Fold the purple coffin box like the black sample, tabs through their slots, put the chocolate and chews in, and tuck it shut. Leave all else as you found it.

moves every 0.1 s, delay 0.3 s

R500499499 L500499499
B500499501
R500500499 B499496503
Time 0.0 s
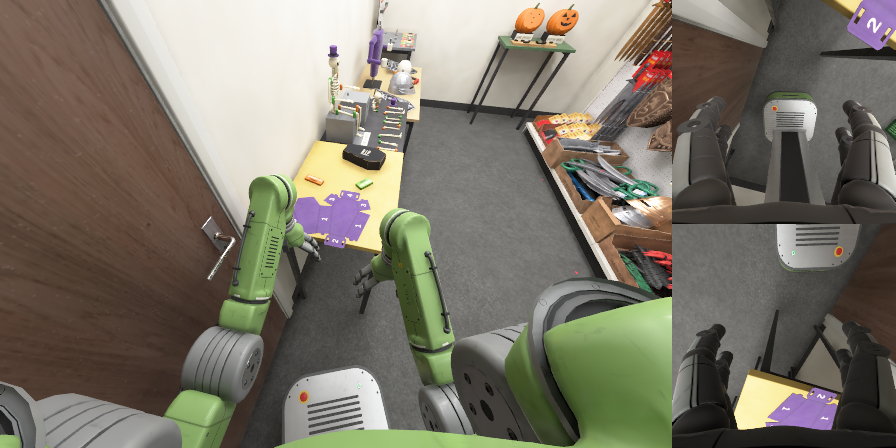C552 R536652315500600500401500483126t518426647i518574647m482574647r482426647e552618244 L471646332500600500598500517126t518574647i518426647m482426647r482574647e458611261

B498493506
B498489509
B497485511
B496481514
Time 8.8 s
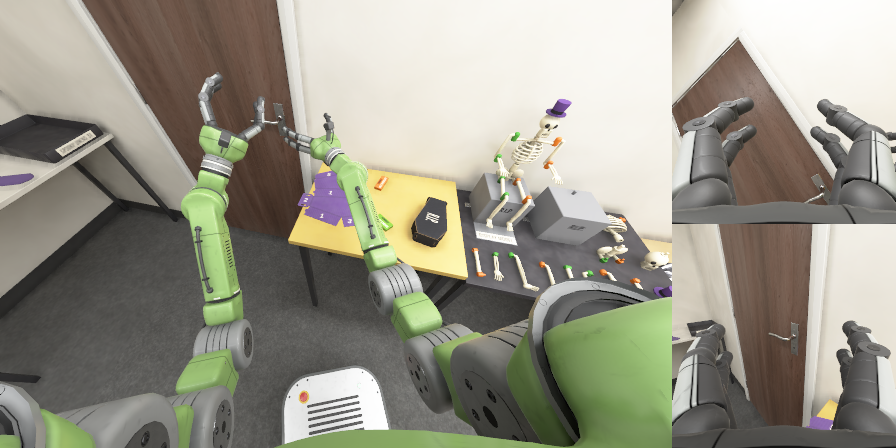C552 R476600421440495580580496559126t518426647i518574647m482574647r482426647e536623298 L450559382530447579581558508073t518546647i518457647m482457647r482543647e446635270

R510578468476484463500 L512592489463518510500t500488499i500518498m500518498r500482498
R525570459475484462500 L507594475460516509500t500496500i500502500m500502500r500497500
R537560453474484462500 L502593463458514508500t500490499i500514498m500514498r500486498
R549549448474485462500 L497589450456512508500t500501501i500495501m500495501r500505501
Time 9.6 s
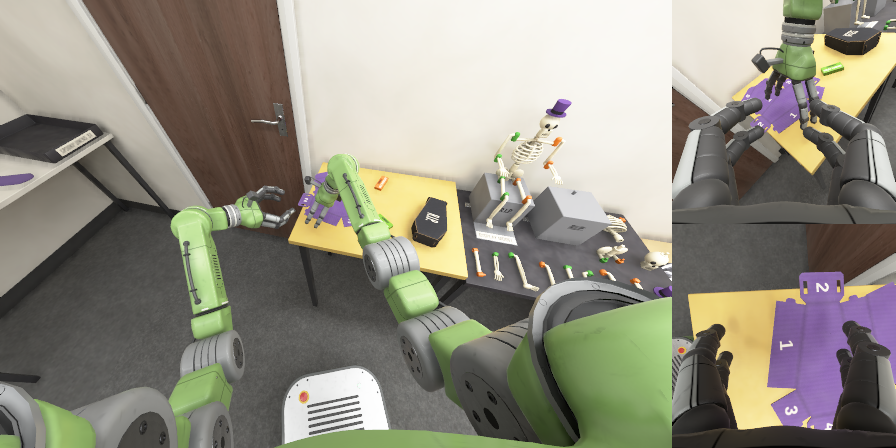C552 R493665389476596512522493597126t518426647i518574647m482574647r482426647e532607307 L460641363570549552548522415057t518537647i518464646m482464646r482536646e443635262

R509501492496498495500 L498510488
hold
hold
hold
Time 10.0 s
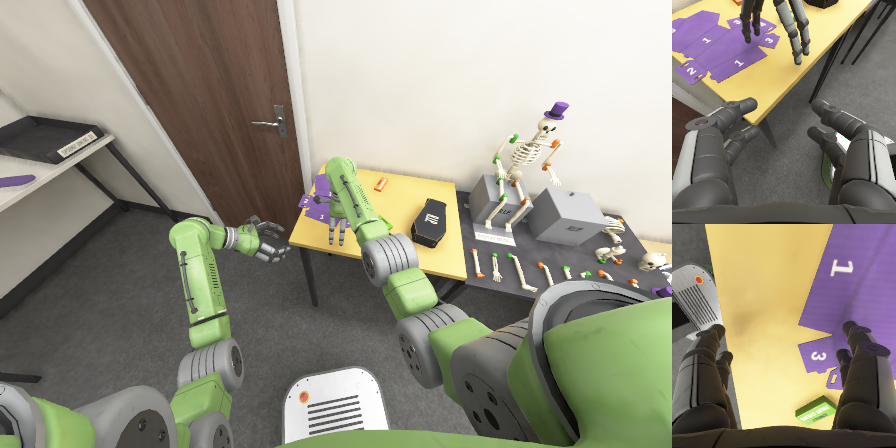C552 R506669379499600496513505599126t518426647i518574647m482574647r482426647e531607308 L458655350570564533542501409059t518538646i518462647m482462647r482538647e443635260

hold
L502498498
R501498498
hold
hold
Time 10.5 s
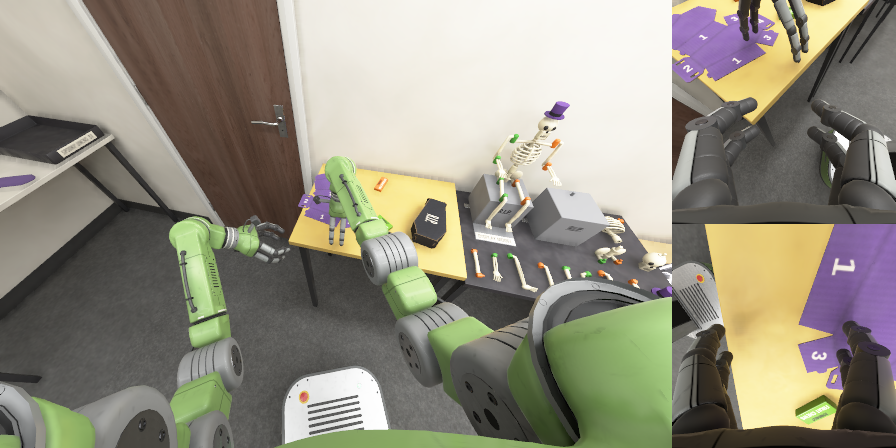C552 R505669378499600495513505599126t518426647i518574647m482574647r482426647e531606308 L458655349570564532542500409059t518538646i518462647m482462647r482538647e443635260

R500500498
hold
R500503502
R501509507
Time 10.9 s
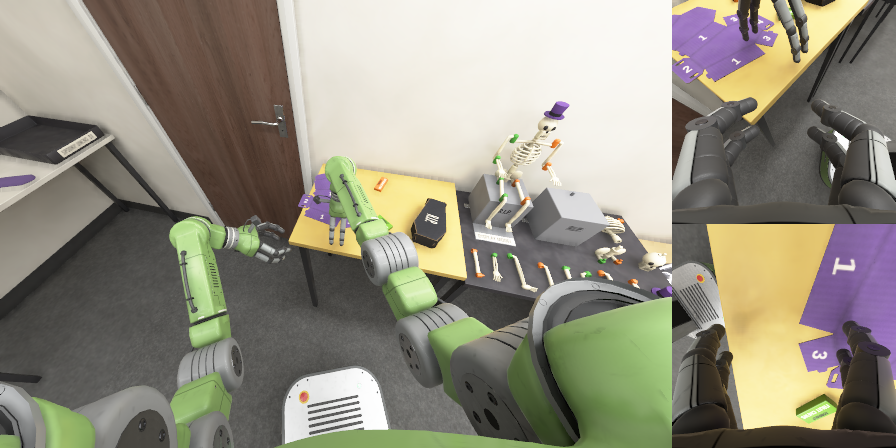C552 R506669378499600495513505599126t518426647i518574647m482574647r482426647e531606308 L458655349570564532542500409059t518538646i518462647m482462647r482538647e443635260

R501512507
R501512503 L501500499
R500508497
R499506489
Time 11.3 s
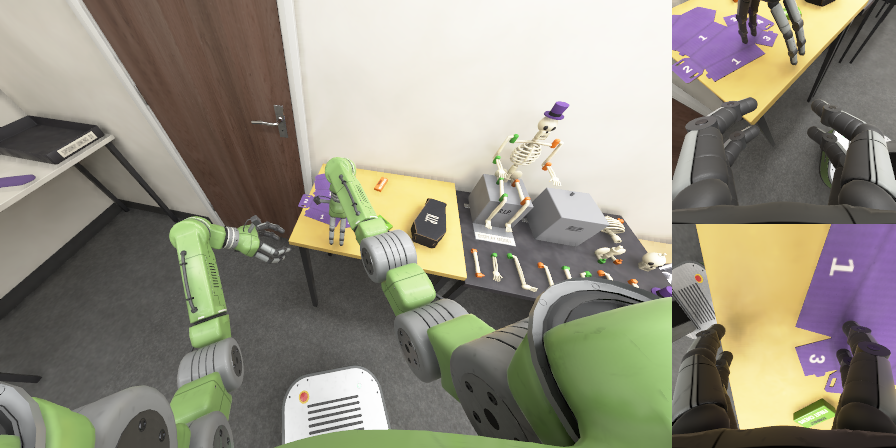C552 R506672380499600495513506599126t518426647i518574647m482574647r482426647e531606310 L458655349570564532542500409059t518538646i518462647m482462647r482538647e443635260

R497504481
R495504474
R494503469i500495502m500496502
R494503467m500495502
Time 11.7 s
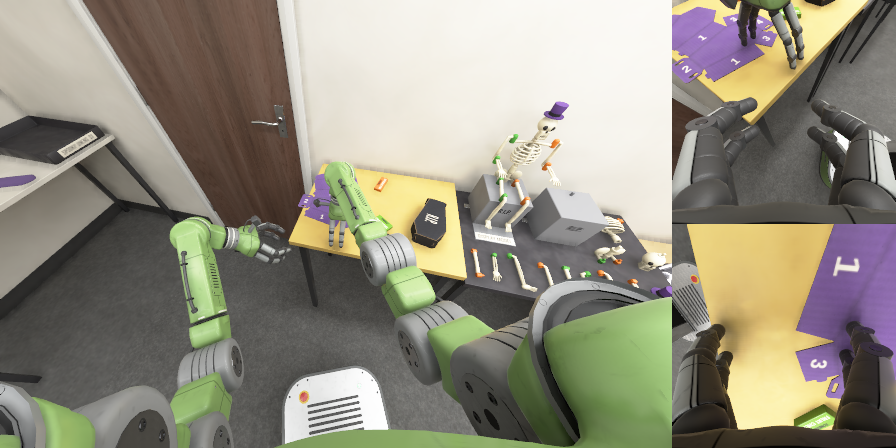C552 R505674379499600497513503599126t518426647i518577645m482577645r482426647e531608309 L458655349570564532542500409059t518538646i518462647m482462647r482538647e443635260

R494503467i500494502m500494502
R494503468i500494502m500494502
R494503468i500494502
R494504468i500495502m500495502
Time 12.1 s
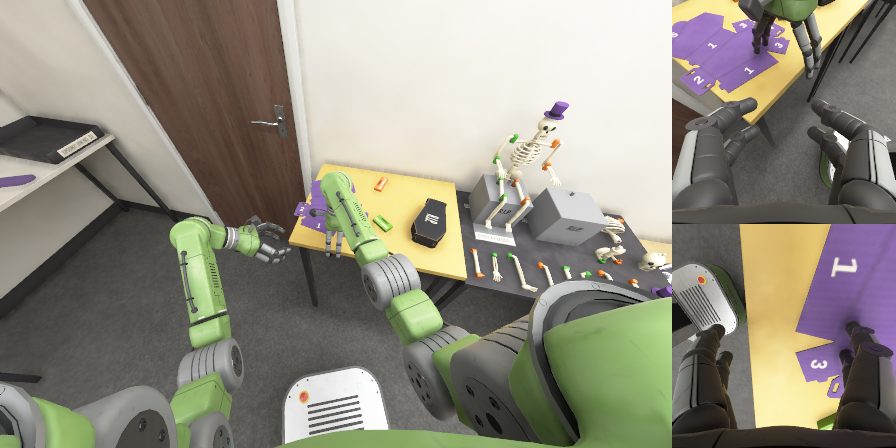C552 R502674367499600497513503599126t518426647i518576646m482577646r482426647e532613299 L458655349570564532542500409059t518538646i518462647m482462647r482538647e443635260

R493504468
R494503468
R496503474i500495503m500495503
R498503486
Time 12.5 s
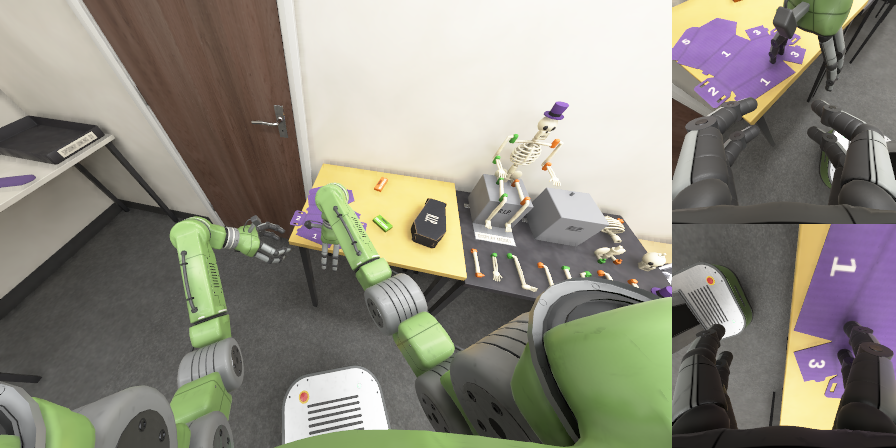C552 R499674355499600498513502599126t518426647i518575646m482575646r482426647e533616288 L458655349570564532542500409059t518538646i518462647m482462647r482538647e443635260

hold
Rm500493503
R501504497i500493502
R501501497t500502501i500495502m500495502r500502501
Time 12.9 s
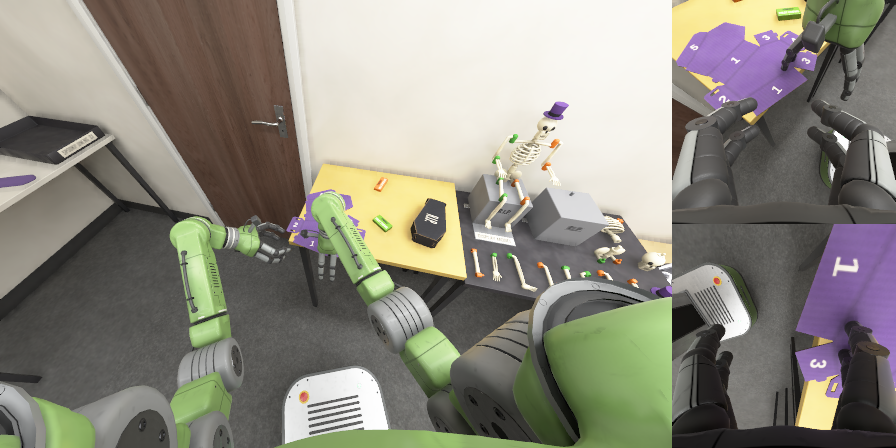C552 R498674347499600497513503599126t518426647i518576646m482576646r482426647e534617281 L458655349570564532542500409059t518538646i518462647m482462647r482538647e443635260

R501496497t500507502i500488503m500488503r500510503
R501494498498500500500t500511503i500483505m500482505r500516505
R501497501500500500500t500514504i500478505m500477505r500522505
R501499503502500500500t500509502i500486503m500486503r500514503
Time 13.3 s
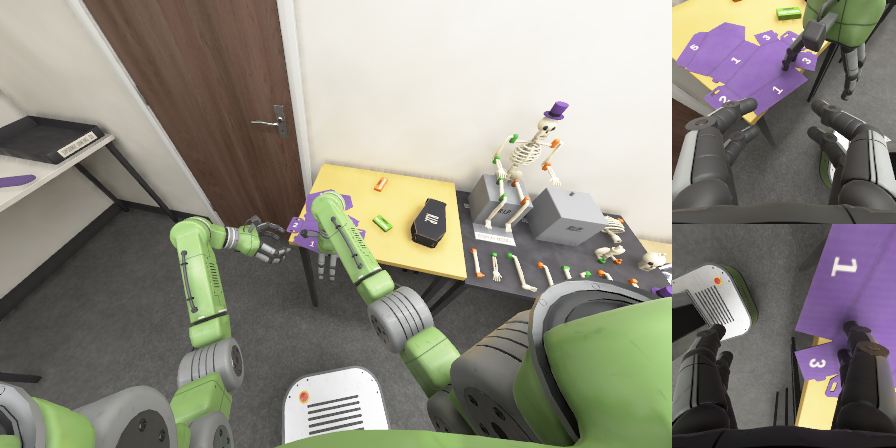C552 R498673347499600496513504599126t518429648i518572648m482572648r482429648e535616281 L458655349570564532542500409059t518538646i518462647m482462647r482538647e443635260

R501501503502500500500t500507501i500487501m500487501r500512501
R501502502502500499500t500502499i500495499m500495499r500503499
R501502503502500499500t500505499i500492499m500491499r500507499
R501502503503500500500t500504498i500495498m500495498r500504498
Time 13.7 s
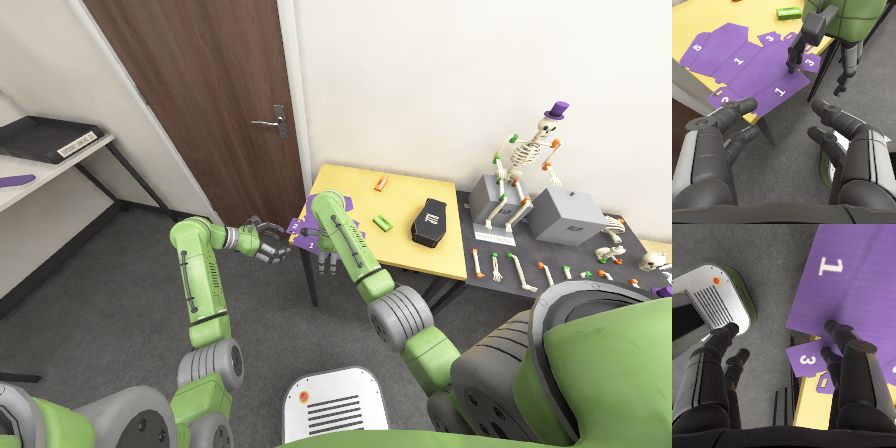C552 R498672348500600498513502599097t518441651i518554652m482554652r482448652e534616281 L458655349570564532542500409059t518538646i518462647m482462647r482538647e443635260

R502502503503500500500t500509499i500490498m500490498r500509498
R502502503502500500500t500508498i500492497m500493497r500506497
R501501503502500500500t500494497i500513496m500514496r500486496
R501501503503500500500t500494498i500514497m500514497r500487497
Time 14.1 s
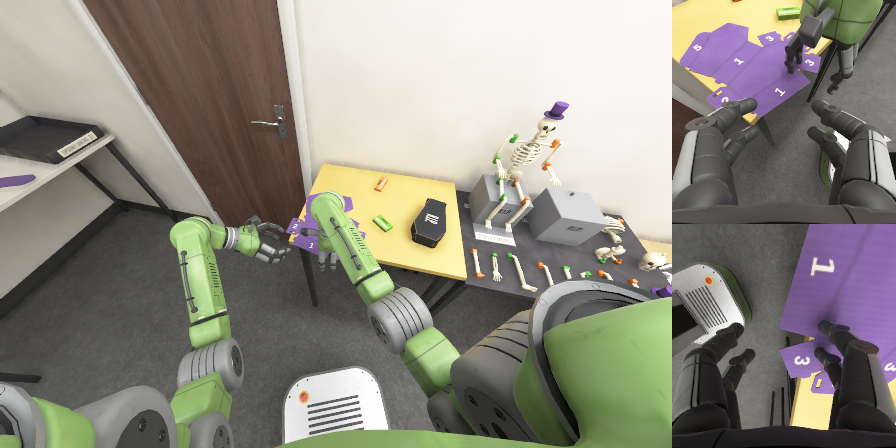C552 R498673350500600503513497599083t518447649i518546650m482546650r482455651e535617280 L458655349570564532542500409059t518538646i518462647m482462647r482538647e443635260

R501501503503500500500i500512498r500488498
R501501503503500499500t500502499i500501499m500501499r500499499
R501500504503500499500t500502500i500498500m500498500
R501500504503500500500t500505500i500495500m500495500r500505500
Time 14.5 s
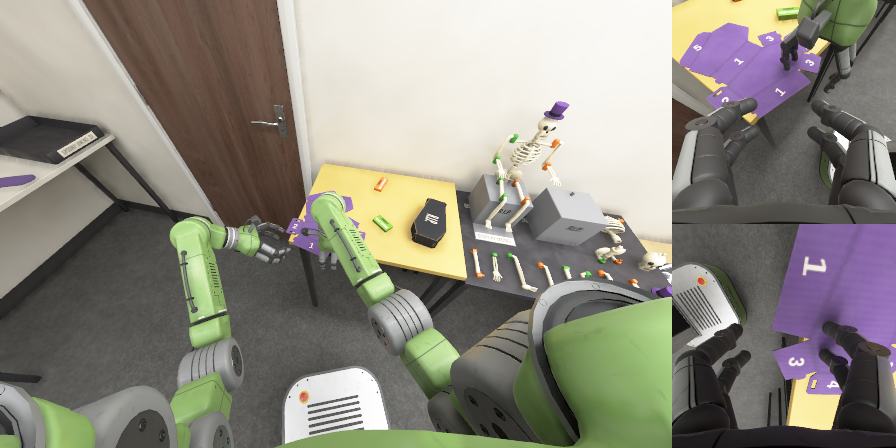C552 R498674351501600506513494599091t518446647i518553647m482553647r482448647e535618280 L458655349570564532542500409059t518538646i518462647m482462647r482538647e443635260

R501501503503500500500t500506500i500494500m500495500
R501502502504500500500t500501500i500498500m500498500r500502500
R501503502505500499500t500501500i500496500m500496500r500504500
R501504502505500499500t500501500i500495500m500495500r500505500e501508496
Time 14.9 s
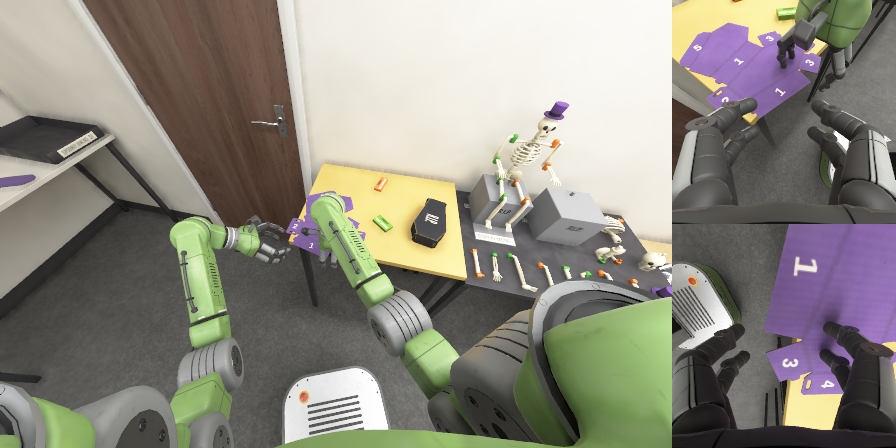C552 R499674354502599510513489599085t518450647i518551646m482551646r482449647e535619280 L458655349570564532542500409059t518538646i518462647m482462647r482538647e443635260

R501503502505500500500t500503500m500495500r500505500e501508496
R501503502505500500500t500503500i500495500m500495500r500505500e502507495
R501503501505500499500t500503500i500495500m500495500r500505500e501507494 Le500496501
R501503501506500499500t500508500i500495500m500495500r500505500
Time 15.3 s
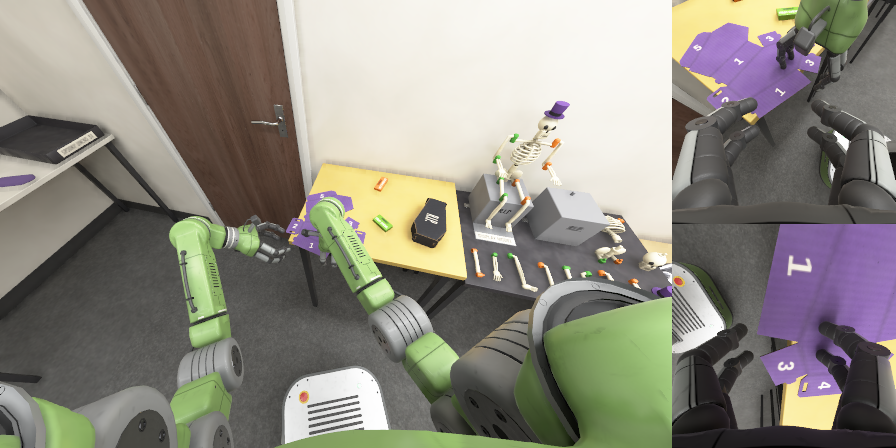C552 R499675355502598517513483598078t518452647i518546646m482547646r482454647e535621278 L458654349570564532542500409059t518538646i518462647m482462647r482538647e443635260

R501503502506500499500t500503500i500495500m500495500r500505500
R501502502504500499500t500505500i500495500m500495500r500505500
R501501502500500500500t500505500i500495501m500495501r500505500
R501500502498500500500i500495501m500495501r500505500
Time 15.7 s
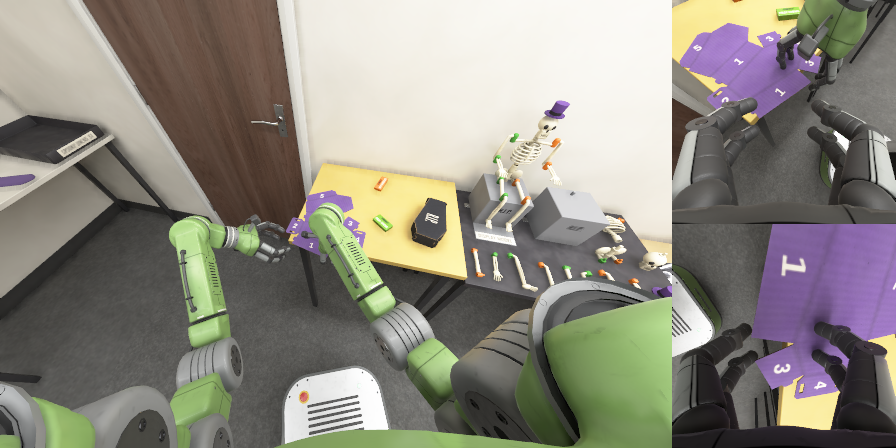C552 R499676357503597526513474596067t518458647i518541646m482541646r482459647e536624275 L458654349570564532542500409059t518538646i518462647m482462647r482538647e443634260

R501500503496500500500t500499500m500495500r500505500
R502499503493500501500i500495500r500501500
R502498504487500502500i500495500m500495500r500499500
R502497504484500502500i500495500m500495500
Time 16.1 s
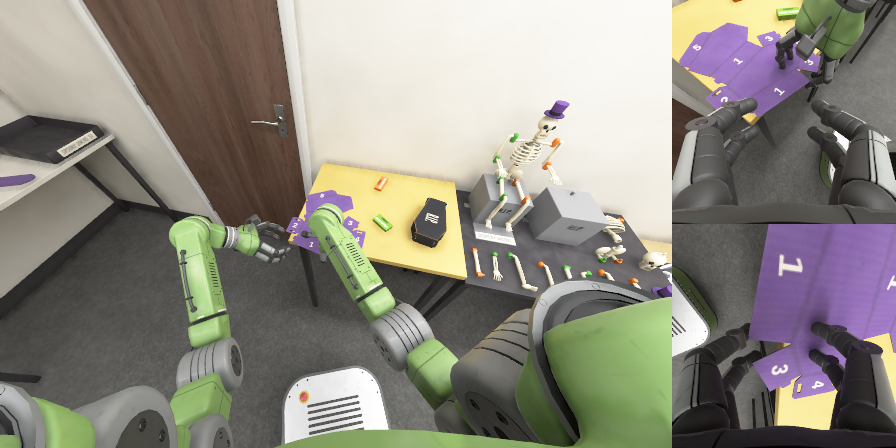C552 R499675358504596526512474596062t518460647i518538647m482538647r482465647e536624276 L458654349570564532542500409059t518538646i518462647m482462647r482538647e443634260

R502498504485500502500t500501500i500495500m500495500
R502499503487500502500t500501500i500490500m500490500
R502500503490500502500t500504500i500497500m500497500r500505500
R502501503491500501500t500511499i500490498m500490498r500514498
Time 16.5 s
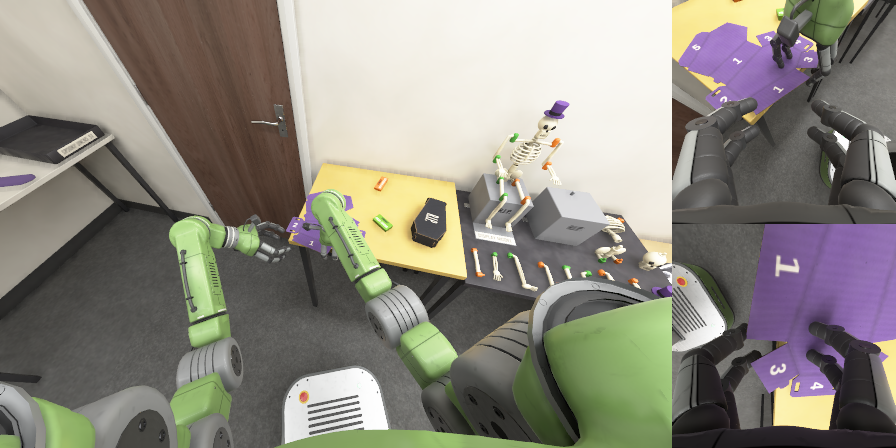C552 R499674360502599511513489599063t518457647i518535646m482535646r482463647e534620283 L458654349570564532542500409059t518538646i518462647m482462647r482538647e443634260

R502502502492500501500t500518497i500485496m500485496r500522495
R502502503492500501500t500517497i500484496m500483496
R502501503492500501500t500517497i500483496m500483496r500515496
R501499503492500501500t500514498i500485498m500485497r500510499
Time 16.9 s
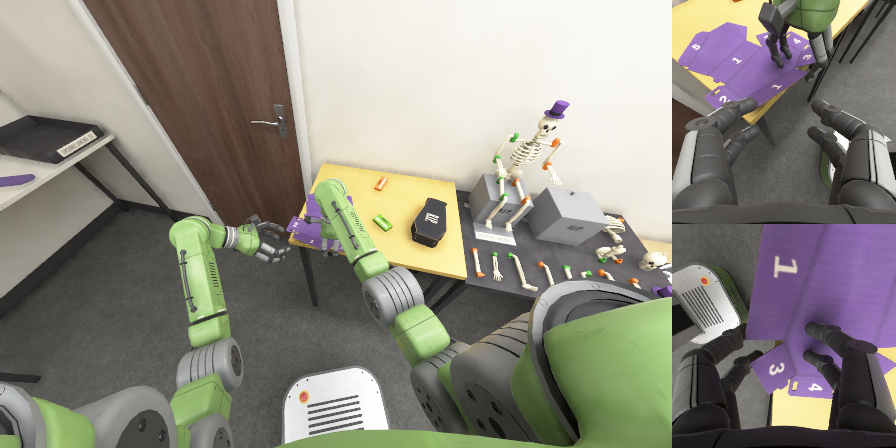C552 R499673361500600498513502599054t518459647i518529645m482529645r482470646e532614291 L458654349570564532542500409059t518538646i518462647m482462647r482538647e443634260

R501499502492500501500t500514498r500507500
R501500502492500501500t500508499i500487497r500509498
R501500502491500502500t500508499i500487496m500490497r500510497
R501499503491500502500t500505499
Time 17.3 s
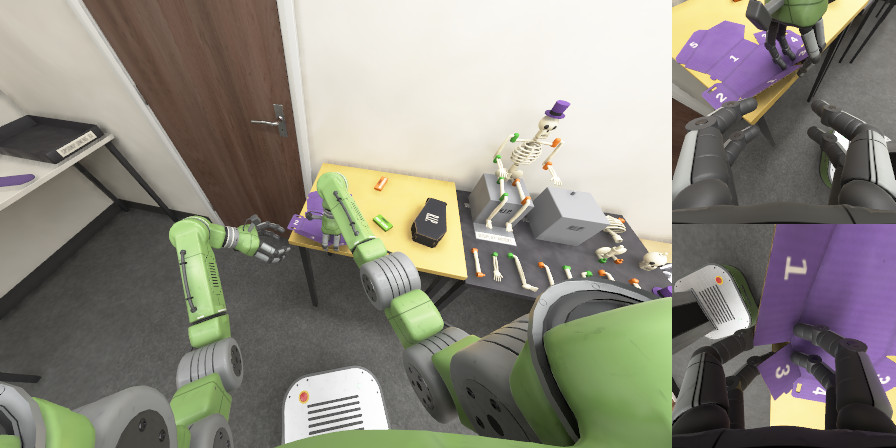C552 R500673362499599487513513598027t518475644i518517644m482514643r482486643e531610298 L458654349570564532542500409059t518538646i518462647m482462647r482538647e443634260

R501499503491500502500e497492523 Le500499501
R501500502490500501500
R501500502490500501500m500496499
R501499502493500501500i500495498
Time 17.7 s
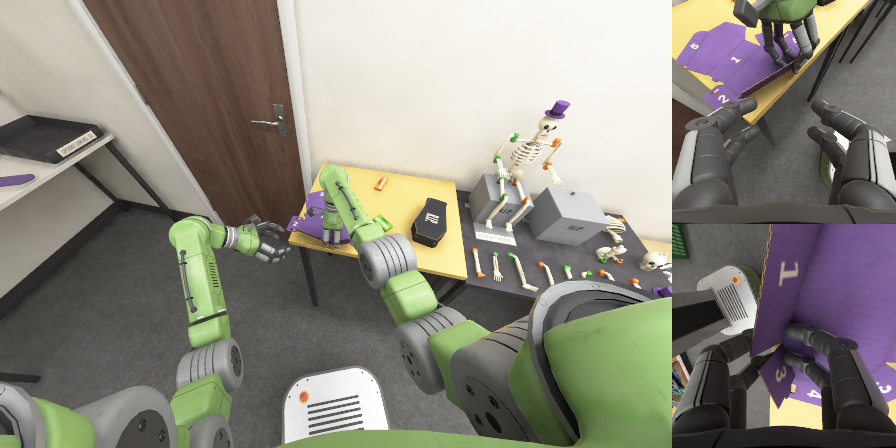C552 R500673363497597475512526596011t518482644i518509642m482507641r482489643e529605306 L458654349570564532542500409059t518538646i518462647m482462647r482538647e443634260

Ri500496498m500497499e500503508 Le500499501
hold
R501500498500500501500
Ri500497499
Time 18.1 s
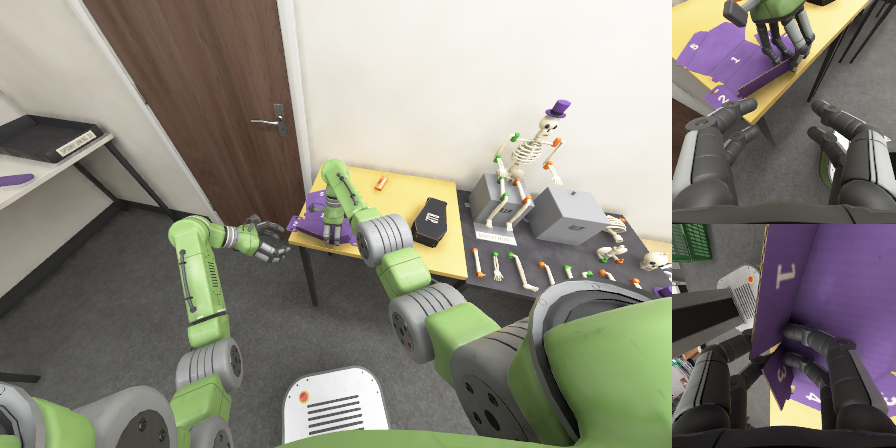C552 R500672364496593463512537592009t518482643i518507642m482506641r482490643e528600315 L458654349570564532542500409059t518538646i518462647m482462647r482538647e443633259

R502500498500499500500
R505498499501491500500
R508496499503481500500
R509496500504476500500t500507498i500491497m500490497r500512496
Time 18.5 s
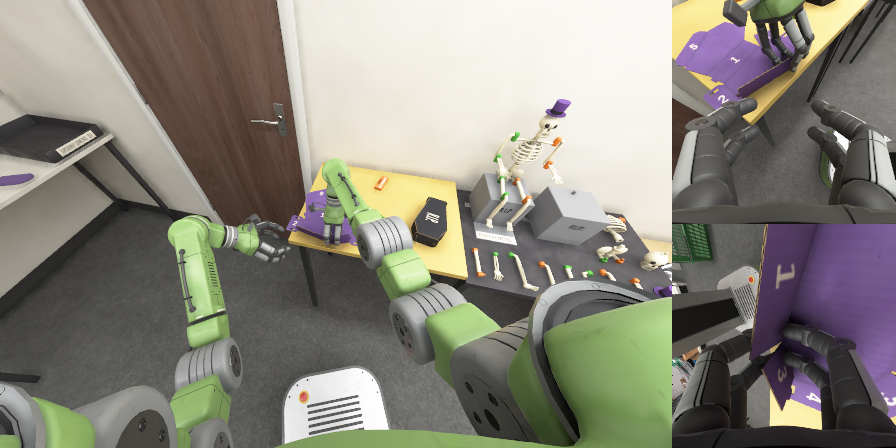C552 R500672364495593463512537592009t518483643i518507642m482506641r482490643e528601315 L458653349570564532542500409059t518538646i518462647m482462647r482538647e443633259

R509497500504474501500t500507499
R508498501504474501500i500491497r500512496
R507498502504475501500m500490496r500512495
R507498504504475502500m500490495r500513495
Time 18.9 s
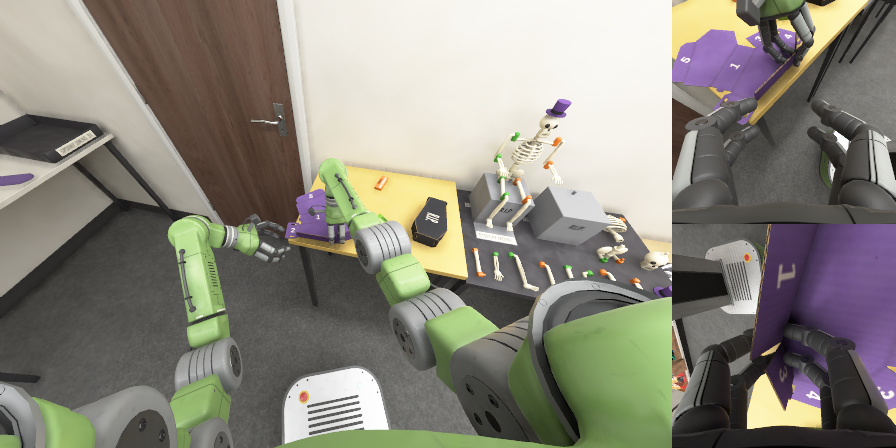C552 R503671365505595468485532594005t518485643i518506642m482505642r482491643e528603313 L458653349570564532542500409059t518538646i518462647m482462647r482538647e443633259

R506499504504475502500t500503499m500489495
R504499504504475502500
R503498505503475503500i500493497
R501498505503475503500m500489494
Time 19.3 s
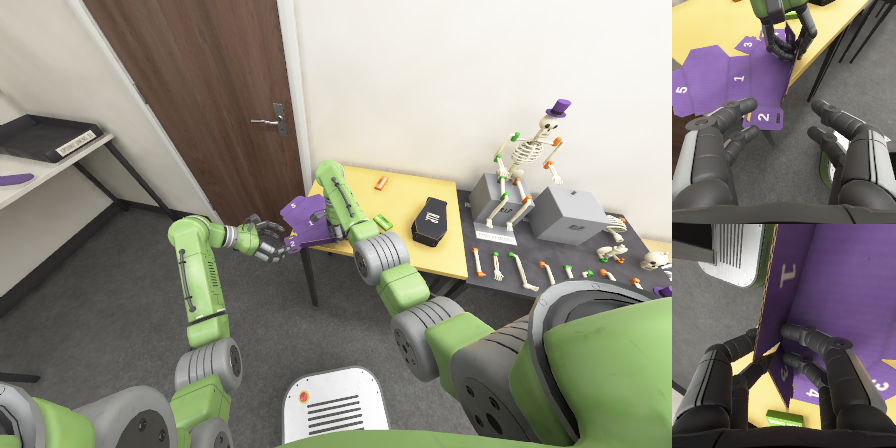C552 R507671367513597478450526583003t519486644i518505642m482505643r482491644e527608309 L458653349570564532542500409059t518538646i518462647m482462647r482538647e443633259

R501499505503475503500r500512494
R499500506502475504500i500495498
R499501506502476504500
R500501503502484503500
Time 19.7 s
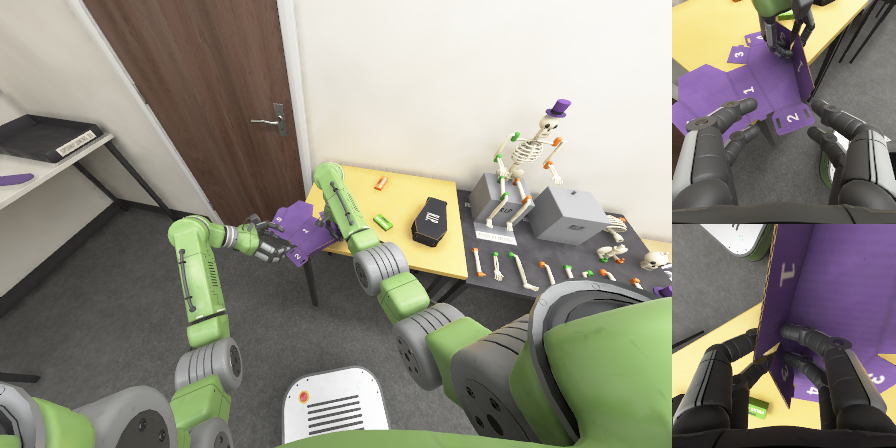C552 R507670370515598489422519559002t519486644i518504642m482505643r482491644e528613306 L458653349570564532542500409059t518538646i518462647m482462647r482538647e443633259

R502499500501494502500m500488494
R502498498501499502500
R502498498501500502500t500503499i500496498m500490495r500510495
Rt500501499i500499499m500496498r500504498
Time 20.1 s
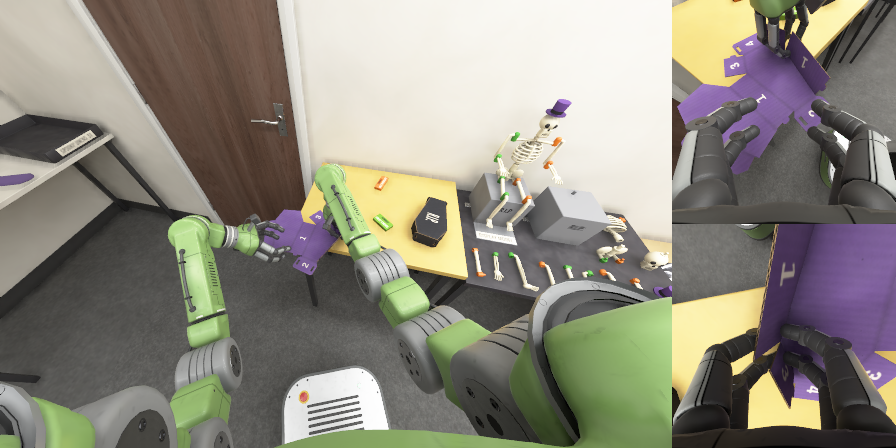C552 R507671372512599495407513535002t519486644i518504642m482505643r482491644e529617304 L458653349570564532542500409059t518538646i518462647m482462647r482538647e443633259

R501499499501500502500t500499500i500501500m500501500r500499500
R501498499r500499500
R502498498501501502500
R502499498500501502500t500499500i500501500m500501500
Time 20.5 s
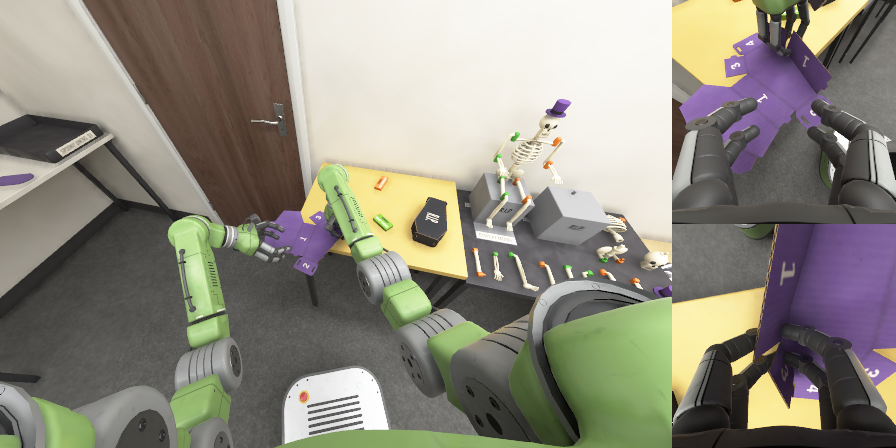C552 R507670372509600497407510535003t519485644i518504642m482506643r482490644e530618303 L458653349570564532542500409059t518538646i518462647m482462647r482538647e443633259

R502499498500500502500t500498500i500502500m500502500r500499500
R502498499499500502500t500491501i500514502m500513502r500490501
R503498499498500501500t500493501i500514503m500513502r500491501
R502498499498500501500t500487502i500519503m500517503r500488502
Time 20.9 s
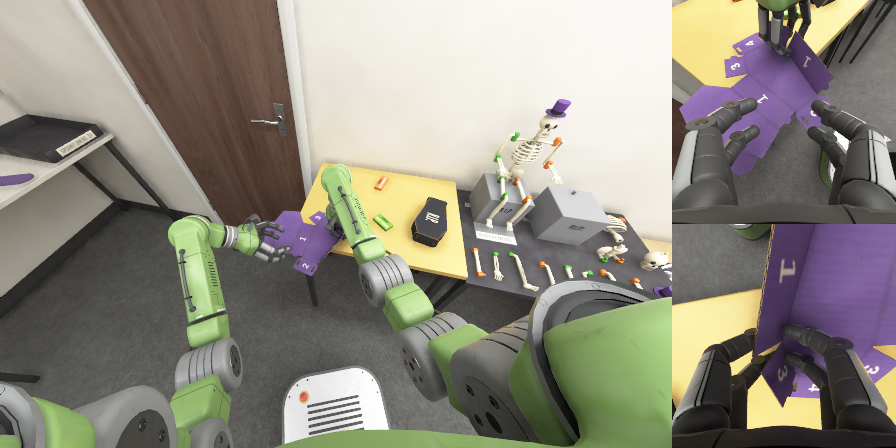C552 R508670372507600497407507536006t519484644i518506642m482507643r482489644e531619302 L458653349570564532542500409059t518538646i518462647m482462647r482538647e443633260

R502499499498500502500t500493502i500510502m500509502r500493501
R502499499498500502500t500492501i500510501m500510501r500491501
R502498499498500502500t500497501i500505501m500506501
R503499499498500502500t500496500i500507500m500507500r500492500
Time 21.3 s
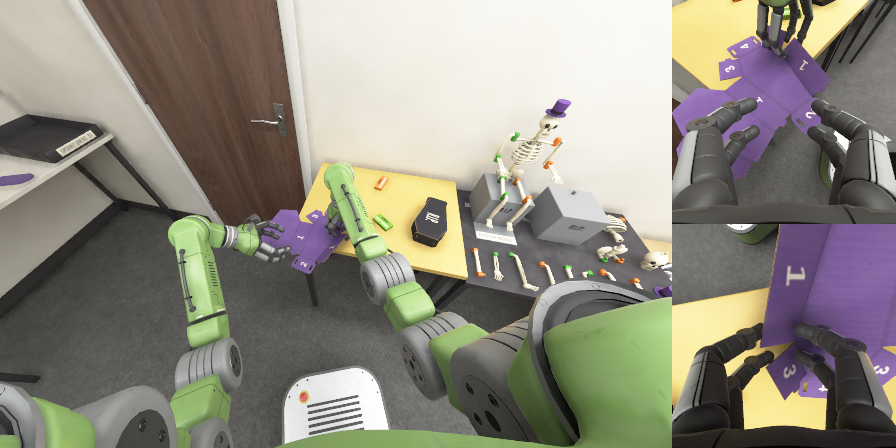C552 R508670371504600495407506536034t519472646i518522645m482522646r482478646e532618302 L458654349570564532542500409059t518538646i518462647m482462647r482538647e443633259

R503499498498500502500t500499500i500504500r500495500
R502499498498500502500t500496500i500507500m500506500r500493500
R501499499498500502500t500498500
hold
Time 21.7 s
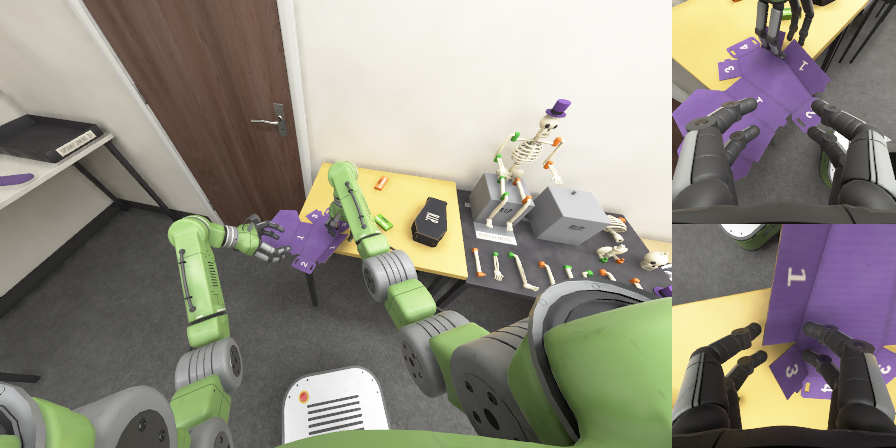C552 R509670371501600492407504536047t519467647i518530646m482530646r482470646e533617304 L458653349570564532542500409059t518538646i518462647m482462647r482538647e443633259

R501499499
Rm500501500
hold
R500499498 L500500498
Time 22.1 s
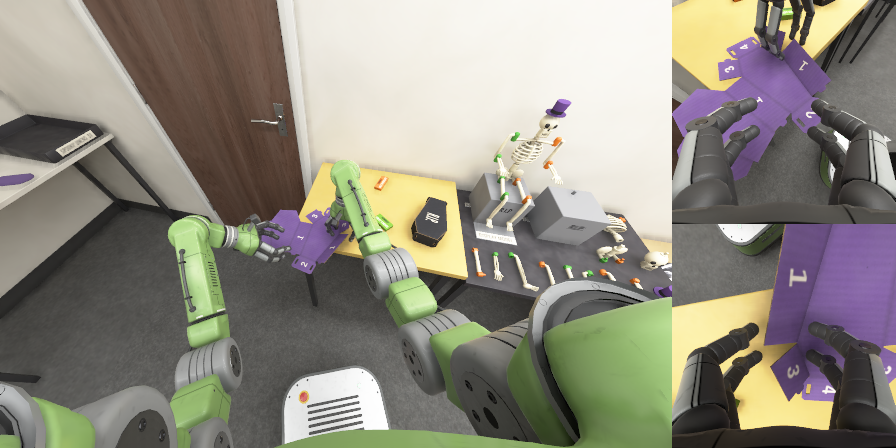C552 R509669371499599489407503536055t519465647i518536646m482535647r482464646e533616305 L458654349570564532542500409059t518538646i518462647m482462647r482538647e443633259

R494499493500505501500 L500509491
R487500488500510502500 L500520484
R483501484500512503500 L500526480
R482501483500511503500 L500527480
R483501483499507502500 L500528483
R484502485497502501500 L500530485
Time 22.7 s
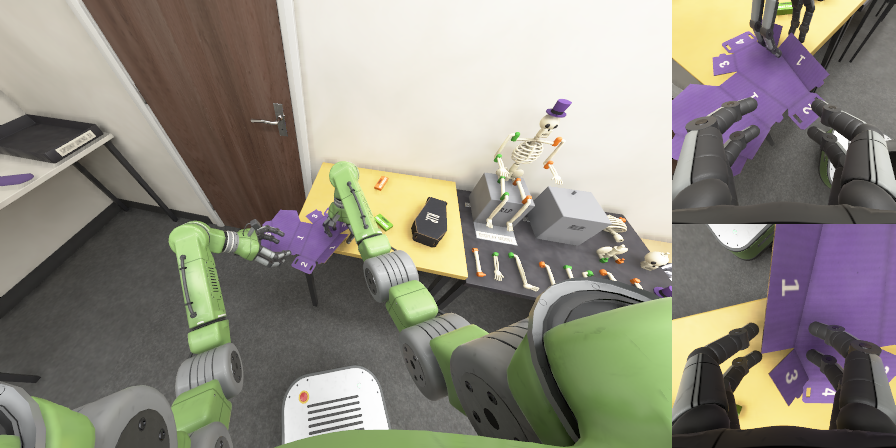C552 R507669369497599489409502542055t519465647i518536646m482535646r482464646e533617302 L458658346570564532542500409059t518538646i518462647m482462647r482538647e444635256

R489504491492502503500 L501531488
R495506497488504504500 L502531491
R499503500486506506500 L504531496
R500503498486508508500m500502501 L506531502
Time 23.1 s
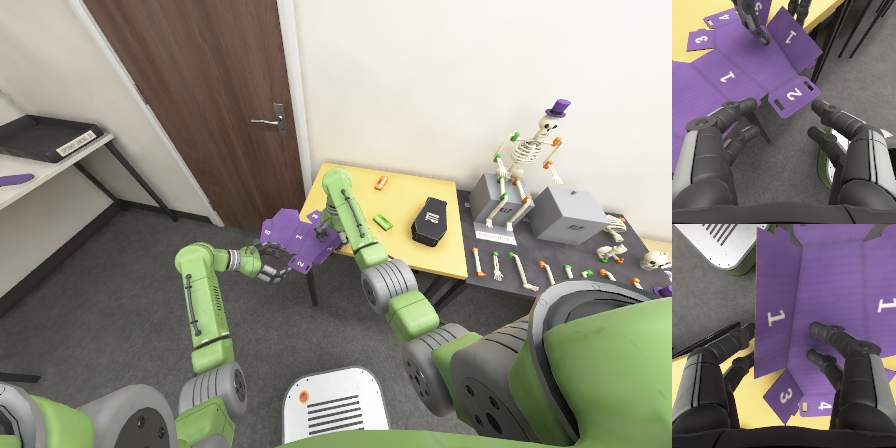C552 R499670362493599488414500552055t519465647i518536646m482535646r482464646e532618298 L458670339570564532542500409059t518538646i518462647m482462647r482538647e447639249

R500503498487510509500 L508528510
R500503498487510509500m500503502 L509524515
R501504497487510509500 L506514512
R501504497488510509500m500504502
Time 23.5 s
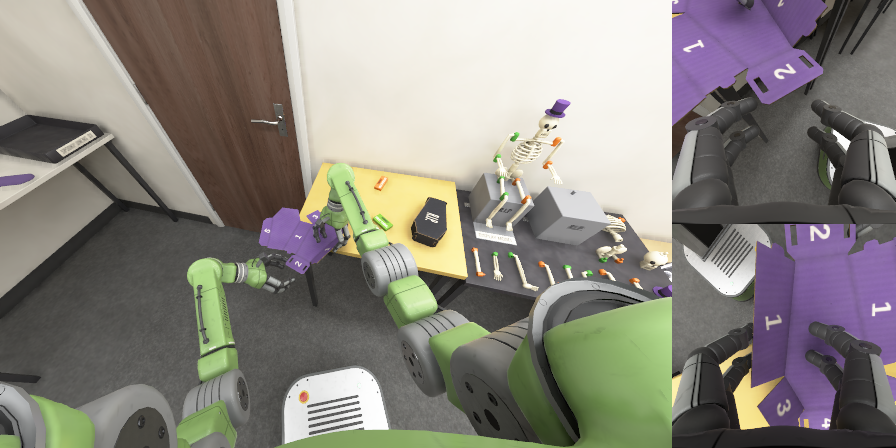C552 R497670362483594472419503559056t519464647i518536646m482534645r482464646e532612306 L460684337570564532542500409059t518538646i518462647m482462647r482538647e447642247

R501504497488510509500t499500500m500505503
R501505497488510510500 L500499499
R499505496492511507500
R497506494496513502500m500505502
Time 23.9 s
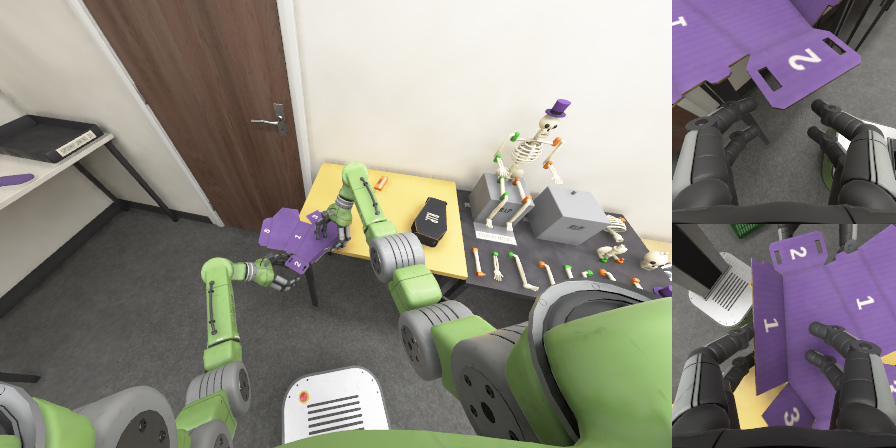C552 R496670362465585461429502570056t519464647i518536646m482534645r482464646e536608311 L462691342570564532542500409059t518538646i518462647m482462647r482538647e447642250

R496506493497515499500
R496506493498515499500t501502499m500506502
R496506494498515499500
R496506496497514499500
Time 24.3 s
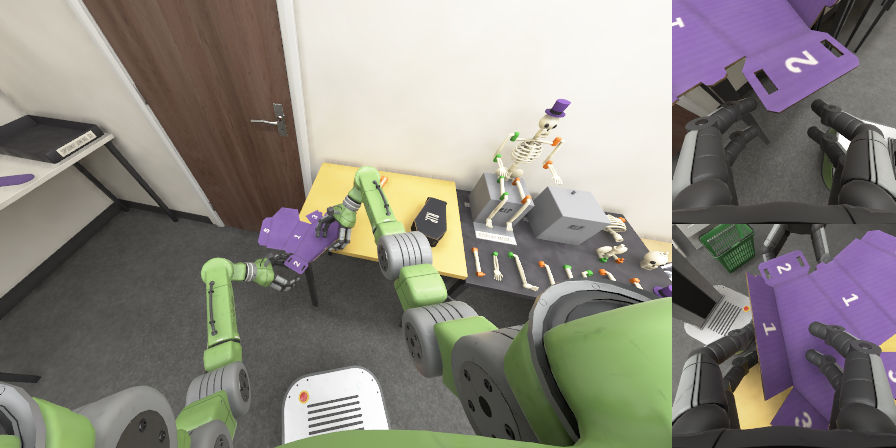C552 R495669362449577461441502581056t518463647i518536646m482534646r482464646e540609311 L462691342570564532542500409059t518538646i518462647m482462647r482538647e446642250

R497506497497509499500t500501500
Rm500503501
hold
hold
